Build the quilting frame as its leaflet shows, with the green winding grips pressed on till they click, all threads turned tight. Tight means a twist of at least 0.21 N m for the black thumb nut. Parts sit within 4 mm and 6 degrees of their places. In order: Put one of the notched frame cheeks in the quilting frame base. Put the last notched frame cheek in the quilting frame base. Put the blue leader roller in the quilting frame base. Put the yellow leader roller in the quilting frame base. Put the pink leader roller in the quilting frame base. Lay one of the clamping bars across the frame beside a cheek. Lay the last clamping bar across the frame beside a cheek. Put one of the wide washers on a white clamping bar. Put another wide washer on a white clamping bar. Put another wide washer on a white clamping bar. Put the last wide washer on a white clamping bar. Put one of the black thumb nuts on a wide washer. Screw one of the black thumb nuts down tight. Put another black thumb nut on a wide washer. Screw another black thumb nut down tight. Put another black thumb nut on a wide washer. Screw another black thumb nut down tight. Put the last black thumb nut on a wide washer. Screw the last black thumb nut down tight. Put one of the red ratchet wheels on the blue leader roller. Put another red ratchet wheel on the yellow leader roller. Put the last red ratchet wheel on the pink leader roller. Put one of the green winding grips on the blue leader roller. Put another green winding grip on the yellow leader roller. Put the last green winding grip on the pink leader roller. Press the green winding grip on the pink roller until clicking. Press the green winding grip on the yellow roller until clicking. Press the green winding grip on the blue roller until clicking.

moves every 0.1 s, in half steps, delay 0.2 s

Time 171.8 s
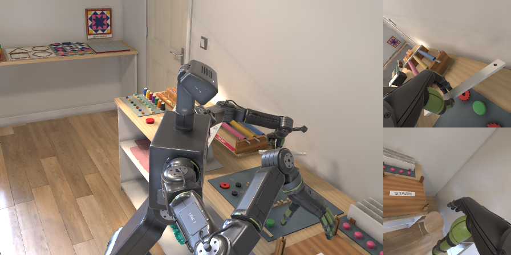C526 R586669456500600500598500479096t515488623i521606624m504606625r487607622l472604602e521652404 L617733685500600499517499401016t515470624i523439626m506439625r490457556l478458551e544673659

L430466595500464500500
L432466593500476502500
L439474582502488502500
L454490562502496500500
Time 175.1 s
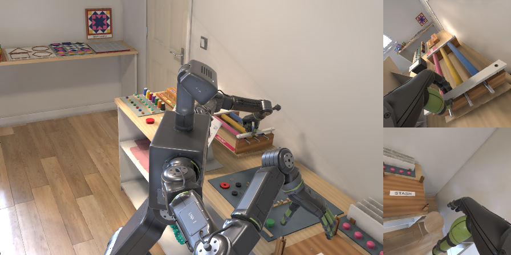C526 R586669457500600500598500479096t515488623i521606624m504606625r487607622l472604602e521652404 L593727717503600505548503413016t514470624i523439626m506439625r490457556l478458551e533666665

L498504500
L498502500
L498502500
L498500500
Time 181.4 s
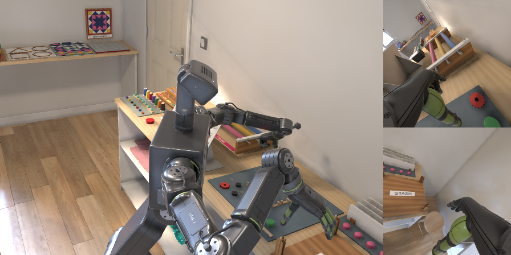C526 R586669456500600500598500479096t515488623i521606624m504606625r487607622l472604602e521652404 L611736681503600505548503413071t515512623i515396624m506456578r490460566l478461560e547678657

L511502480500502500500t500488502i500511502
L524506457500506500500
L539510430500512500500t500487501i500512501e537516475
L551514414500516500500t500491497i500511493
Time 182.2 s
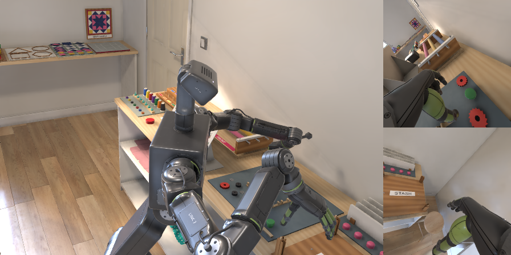C526 R586669456500600500598500479096t515488623i521606624m504606625r487607622l472604602e521652404 L624740661503600505534503406041t515492620i516417618m506457574r490460566l478461560e558684647

L548514400498548500500t500497497i500499500
L546516398498550502500t500494497i501504498m500500498r500500498l501499498e531508463
L546516398498552502500t500499499i500502499m500499500r499500500l501500500
L546516398498550502500t500496498i501506498m500500499r500500499l500500499
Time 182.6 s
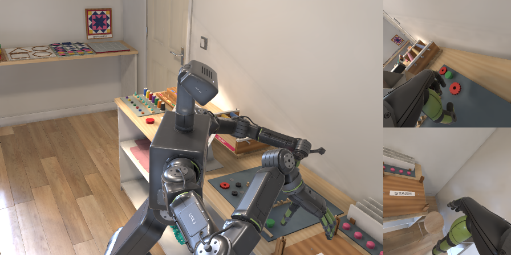C526 R586669456500600500598500479096t515488623i521606624m504606625r487607622l472604602e521652404 L636743639502600503501503400026t516482608i516425609m506457574r490460566l478461560e565687639

L544520400498546502500t501496499i501506499m500500497r500500497l500500498
L544522400498544502500t501495499i501506498l501500497
L542526404498538500500t500502500i500500501m500500501r500500501l500500501
L537530414498530500500t500500501i499497501m500500503r500500502l500500502
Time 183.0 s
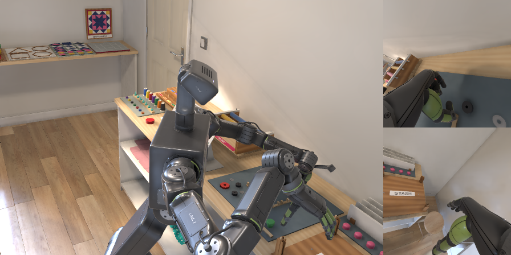C526 R586669456500600500598500479096t515488623i521606624m504606625r487607622l472604602e521652404 L646748617500600502465502406019t517477606i517431607m506456572r490460564l479461558e572690629

L526532439498516500500e524510449
L516530461r500500501e516506459
L507518484r500500501
L500504496500500498500
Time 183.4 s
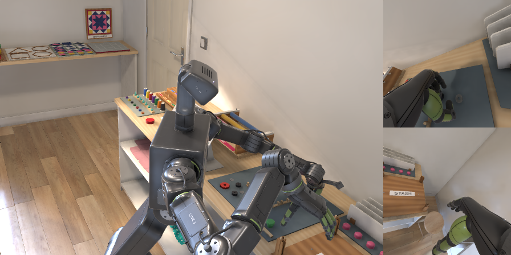C526 R586670456500600500598500479096t515488623i521606624m504606625r487607622l472604602e521652404 L654755600500600501449500414019t517477607i517430608m506456574r490460565l479461559e577693618

hold
hold
hold
hold
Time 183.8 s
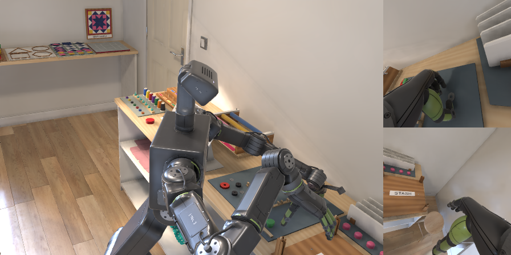C526 R586669456500600500598500479096t515488623i521606624m504606625r487607622l472604602e521652404 L654757599500600501448501414019t517477607i517429608m506456574r490460566l479461559e577693617

L500498504
hold
hold
hold
L498500502
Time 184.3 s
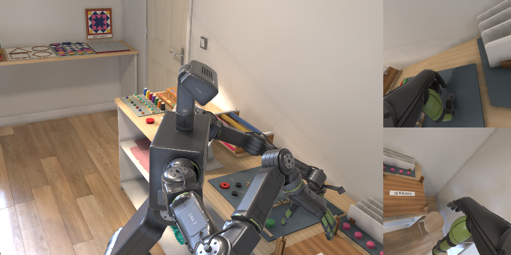C526 R586669456500600500598500479096t515488623i521606624m504606625r487607622l472604602e521652404 L655757599500600501448501414019t517477607i517429608m506456574r490460566l479461559e577693617

L496504502
L496508500498502500500
L496510500
L496510502
L496508502
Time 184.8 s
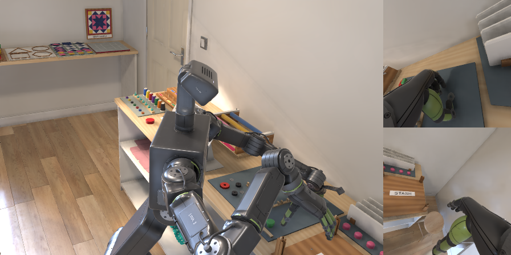C526 R586669456500600500598500479096t515488623i521606624m504606625r487607622l472604602e521652404 L654759599500600500448500415019t517477607i517429608m506456574r490460566l479461559e576694617

L498508500
L498508500
L498508500
L498506502
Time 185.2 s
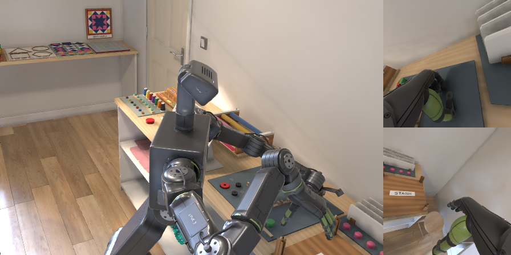C526 R586669456500600500598500479096t515488623i521606624m504606625r487607622l472604602e521652404 L654761599500600500448500415019t517477607i517429608m506456574r490460566l479461559e576695616

L498498500
Li500500501
hold
L498498502
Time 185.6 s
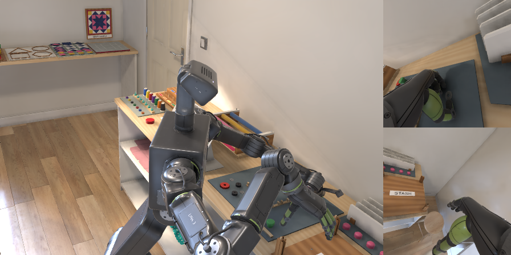C526 R586669456500600500598500479096t515488623i521606624m504606625r487607622l472604602e521652404 L654761599500600500448500415019t517477607i517430607m506456574r490460566l479461559e576695616

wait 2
Lt500495500i500504501
Li501505500
Lt501495500
Lt500502500i501505500
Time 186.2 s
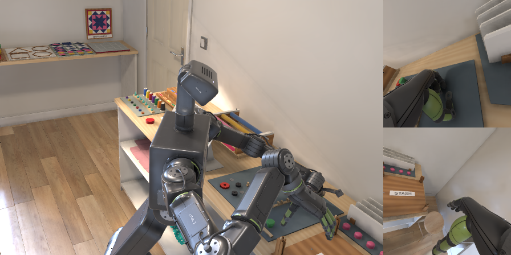C526 R586669456500600500598500479096t515488623i521606624m504606625r487607622l472604602e521652404 L654761599500600500448500415016t517475607i517431608m506456574r490460566l479461559e576695616

Li500505500
Li500505500
Li500505500
Li501505500
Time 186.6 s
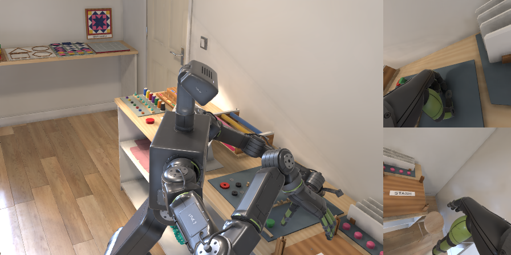C526 R586669456500600500598500479096t515488623i521606624m504606625r487607622l472604602e521652404 L654761599500600500448500415013t517475607i518437608m506456574r490460566l479461559e576695616

Li501505500
Li500505500
Li500505500
Li500505500
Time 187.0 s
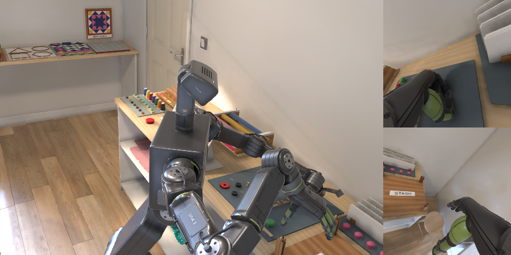C526 R586669456500600500598500479096t515488623i521606624m504606625r487607622l472604602e521652404 L654761599500600500448500415011t517475607i519442608m506456574r490460566l479461559e576695616

Li501505500
Lt500498499i500501499
Lt501495498i501503497m500500498r500500498l500500499
Lm500500497r500500497l501500497
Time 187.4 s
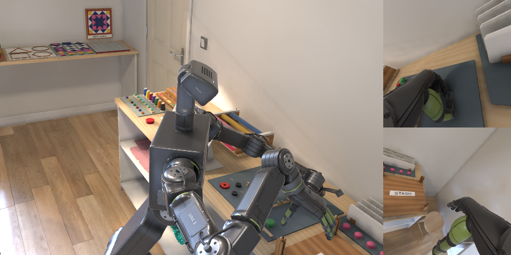C526 R586669456500600500598500479096t515488623i521606624m504606625r487607622l472604602e521652404 L654761599500600500448500415010t517476607i519445609m506457574r490460566l479461559e576695616

hold
Lt500497498m500500497r500500497
Lm500500497r500500497l500500498
Lm500500497l500500498
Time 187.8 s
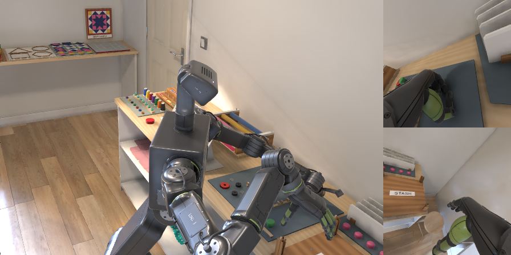C526 R586669456500600500598500479096t515488623i521606624m504606625r487607622l472604602e521652404 L654761599500600500448500415009t517473607i519443608m506456571r490460563l479461556e576695616

Lm500500497r500500497l500499498
L498498502
L498492502m500500497r500499498l500499498
L498486502
L500478502t500499499m500499498l500499499
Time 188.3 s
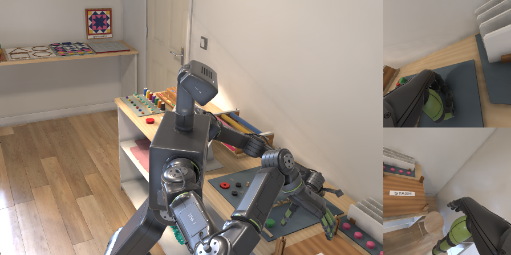C526 R586669456500600500598500479096t515488623i521606624m504606625r487607622l472604602e521652404 L654761599500600500448500415009t517473607i519443608m506456567r490460559l479460554e576695616

L498470502m500499500r499498499
L496454504
L496438508
L491418528
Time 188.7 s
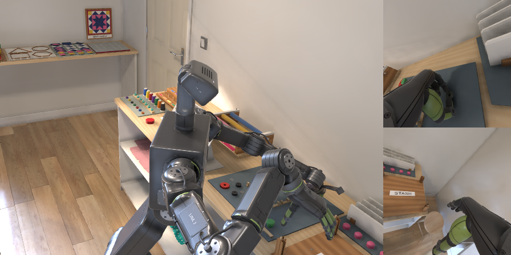C526 R586669456500600500598500479096t515488623i521606624m504606625r487607622l472604602e521652404 L654757599500600500448500415009t517474607i519443608m506456565r490459558l478459553e576694618

L484404549
L480400563e482454563
L479400567t500497498i501506497e482450559
L477400567e478454555
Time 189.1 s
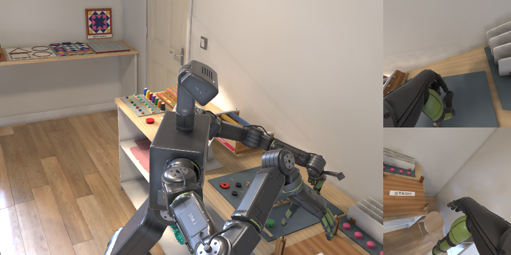C526 R586669456500600500598500479096t515488623i521606624m504606625r487607622l472604602e521652404 L652741605501600500448500415010t517474607i519443608m506455565r490458558l478459553e575688626

L479400565i501505497m500500499e478454549
L480402563t499498498
L480406559
L484424549
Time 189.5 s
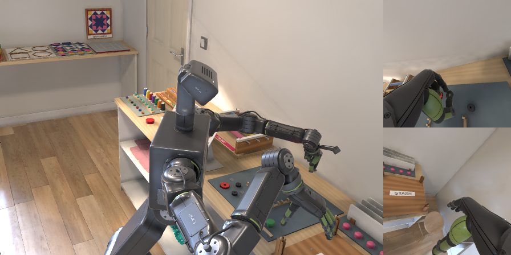C526 R586669456500600500598500479096t515488623i521606624m504606625r487607622l472604602e521652404 L648719619501600500448500415009t518473607i519443609m506455565r490458558l478459553e570677639

L489446536
L495470518
L496488506
hold
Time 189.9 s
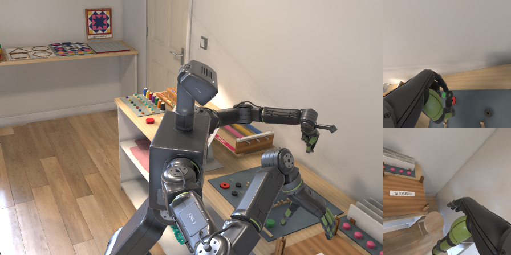C526 R586669456500600500598500479096t515488623i521606624m504606625r487607622l472604602e521652404 L644702630500600499448500415009t517473607i519443608m506455564r490458558l478459553e565670646

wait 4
L498498498
hold
hold
hold
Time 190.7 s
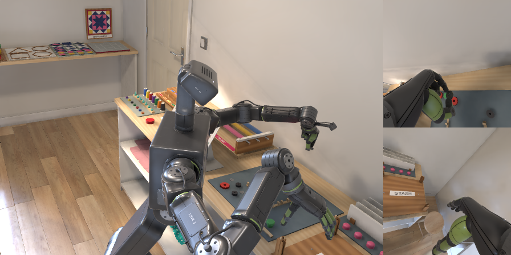C526 R586669456500600500598500479096t515488623i521606624m504606625r487607622l472604602e521652404 L644702630500600500448500415009t517473607i519443608m506455564r490458558l478459553e565670646

B499501499
B495505496
B488511492
B481517487
B475523483
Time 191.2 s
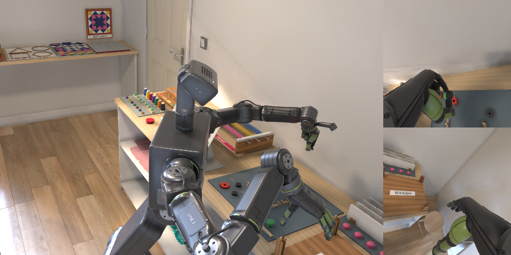C526 R584670457500600500598500478096t515488623i521606624m504606625r487607622l472604602e517652406 L644702630500600500447500415009t517473607i519443608m506455564r490458558l478459553e565670647

B470529479
B465534475
B460538471
B456541469
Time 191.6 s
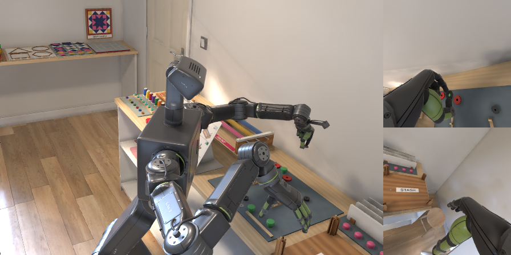C526 R567669466500600500596500472096t515488623i521606624m504606625r487607622l472604602e498652419 L638702635500600500442500419009t517473607i519443608m506455564r490458558l478459553e560670657

B454544467
B452546466
B451548464
B450548464
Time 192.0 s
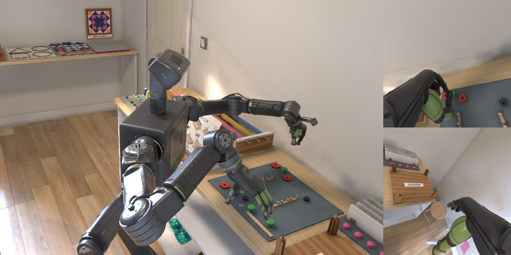C526 R546669478500600500593500464096t515488623i521606624m504606625r487607622l472604602e477652434 L631702641500600500435500424009t517473607i519443608m506455564r490458558l478459553e556670667

B450548464
B451547465
B454545467
B457542469
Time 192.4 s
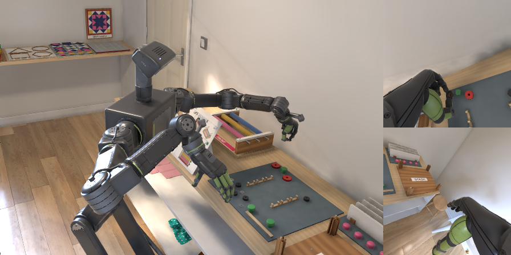C526 R518669500500600500588500453096t515488623i521606624m504606625r487607622l472604602e441652468 L622702651500600499426500433009t517473607i519443608m506455564r490458558l478459553e551670687

B460538472
B464534474
B469530478
B475524482
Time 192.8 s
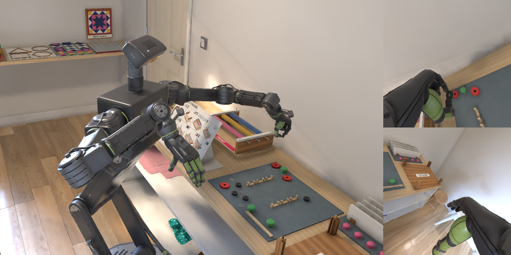C526 R500669517500600500584500445096t515488623i521606624m504606625r487607622l472604602e420652492 L617702659500600499421500439009t517473607i519443608m506455564r490458558l478459553e549670701

B480518486
B486512490
B493506495
hold
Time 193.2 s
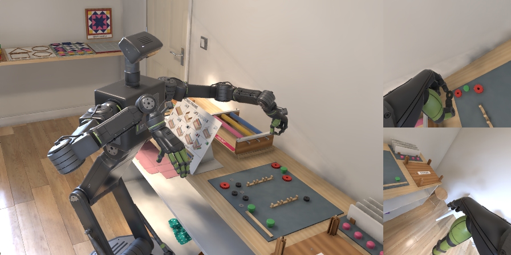C526 R491669527500600499581499442096t515488623i521606624m504606625r487607622l472604602e410652505 L614702663500600499418500443009t517473607i519443608m506455564r490458558l478459553e549670708

hold
hold
hold
L494496505500500500500
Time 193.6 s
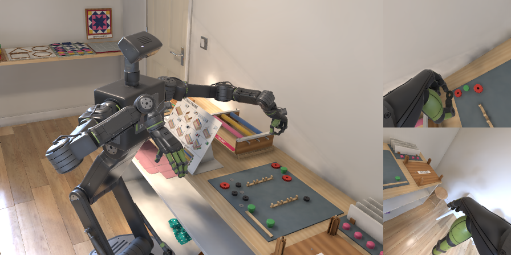C526 R491670526500600500581500441096t515488623i521606624m504606625r487607622l472604602e410652505 L615702661500600500418500443009t517473607i519443608m506455564r490458558l478459553e549670708

L495496504
hold
hold
L499500503
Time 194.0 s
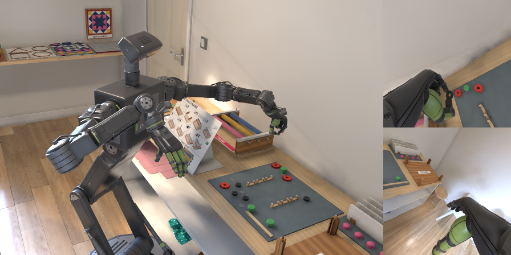C526 R490669527500600500581500441096t515488623i521606624m504606625r487607622l472604602e410652505 L614702662500600500418500443009t517473607i519443608m506455564r490458558l478459553e548670708

L500504527
L503512556500498500500
L508524585500494500500
L511536604500486500500
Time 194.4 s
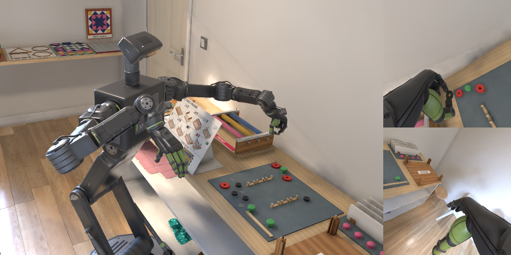C526 R491670526500600500581500441096t515488623i521606624m504606625r487607622l472604602e410652505 L615703668500600500418500443009t517473607i519443608m506455564r490458558l478459553e547670712

L514542614500474500500
L515544613499464498500
L515542613500458500500
L514536615502456499500
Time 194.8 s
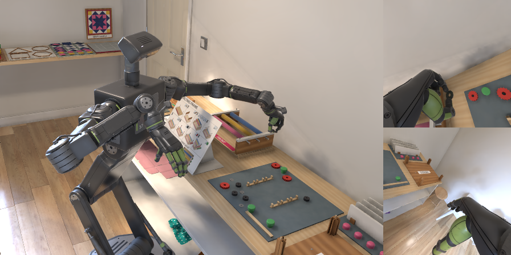C526 R491669527500600500581500441096t515488623i521606624m504606625r487607622l472604602e410652505 L618713691500600499429499429009t517473607i519443608m506455564r490458558l478459553e541671722

L513532616502460499500e491494513
L513530616502464499500
L513530612502468499500
L511534604500472500500
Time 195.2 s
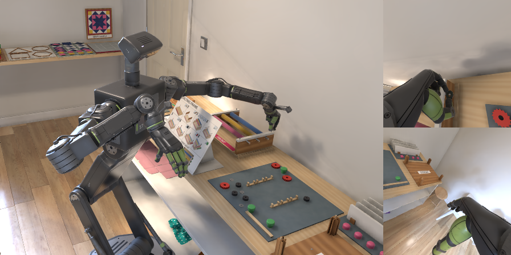C526 R491669527500600500581500441096t515488623i521606624m504606625r487607622l472604602e410652505 L621720714500600500451500413009t517473607i519443608m506455564r490458558l478459553e539671725

L508534579500476500500
L501530548502482499500
L499518521
L498504505501498497500
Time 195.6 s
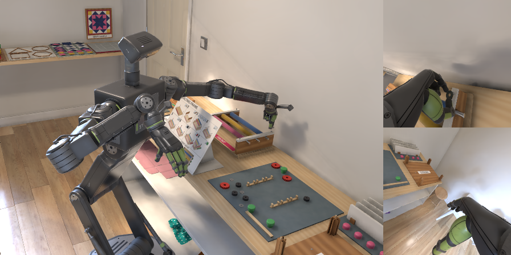C526 R491669527500600500581500441096t515488623i521606624m504606625r487607622l472604602e410652505 L623728734499600499469499405009t517473607i519443608m506455564r490458558l478459553e540672723

hold
R496498500
hold
hold
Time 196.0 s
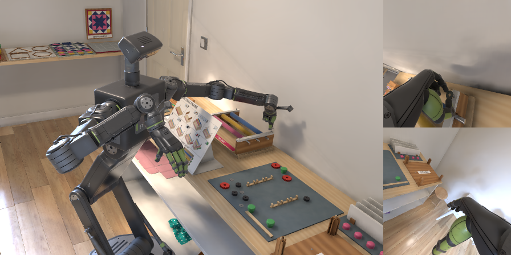C526 R491669527500600500581500441096t515488623i521606624m504606625r487607622l472604602e410652505 L623729735500600500472500404009t517473607i519443608m506455564r490458558l478459553e540673723

L498496496
hold
hold
hold
L497496499
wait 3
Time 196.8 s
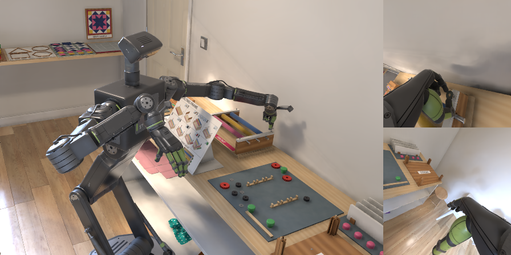C526 R491669527500600500581500441096t515488623i521606624m504606625r487607622l472604602e410652505 L624729735500600500472500404009t517473607i519443608m506455564r490458558l478459553e540674722

hold
L499504498
L499512498
L498512501
L497508504
hold
L496498500
